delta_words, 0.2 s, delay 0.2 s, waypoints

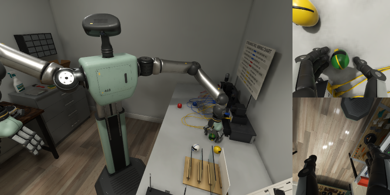R -503 417 384, 0 100 0, 99 0 12, 126, tips 0 -75 145, 23 74 147, 0 74 147, -23 74 147. L 468 740 779, -1 100 1, -71 -1 70, 64, tips 0 41 145, 23 -40 147, 0 -40 147, -23 -40 147. Base. Camera 764, -1 46 89, 100 2 0

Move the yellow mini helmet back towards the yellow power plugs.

R right 0 tipaway 0i500500500m500500500r500500500 L left 1 up 48 near 5 tipaway 0t500501500i500500500r500501499 B500500500
